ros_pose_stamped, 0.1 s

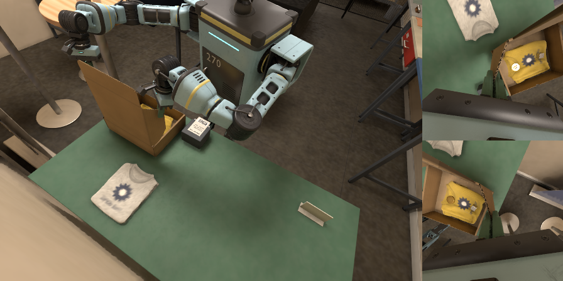R 547 -353 307, 14 15 -98, 76 -65 1, 3. L 451 13 297, 19 -7 -98, -36 -93 0, 3. Base. Camera 738 506 900, -47 -35 -81, -71 70 10
right_pose: {position: {x: 0.5467, y: -0.3526, z: 0.3065}, orientation: {x: -0.902, y: -0.418, z: -0.094, w: 0.040}}
right_gripper: {position: 0.0027}
left_pose: {position: {x: 0.4507, y: 0.0129, z: 0.2970}, orientation: {x: 0.978, y: -0.181, z: 0.102, w: 0.017}}
left_gripper: {position: 0.0027}
base: {forward: 0.0000, left: 0.0000, turn_left: 0.000}

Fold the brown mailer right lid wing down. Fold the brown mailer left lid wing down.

right_pose: {position: {x: 0.5470, y: -0.3528, z: 0.3050}, orientation: {x: -0.908, y: -0.407, z: -0.095, w: 0.039}}
right_gripper: {position: 0.0032}
left_pose: {position: {x: 0.4507, y: 0.0128, z: 0.2975}, orientation: {x: 0.981, y: -0.168, z: 0.100, w: 0.014}}
left_gripper: {position: 0.0033}
base: {forward: -0.0001, left: 0.0001, turn_left: 0.000}
